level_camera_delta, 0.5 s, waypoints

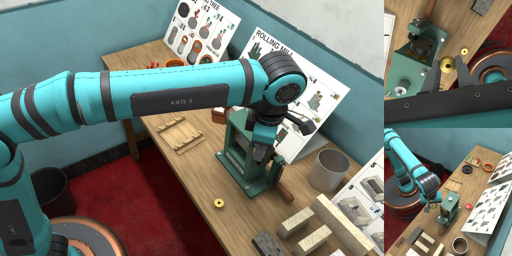R 165 569 450, 0 100 0, -32 0 -95, 26. Camera 800, 0 73 68, 100 0 0

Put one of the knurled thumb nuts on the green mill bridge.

R492481557500470500474
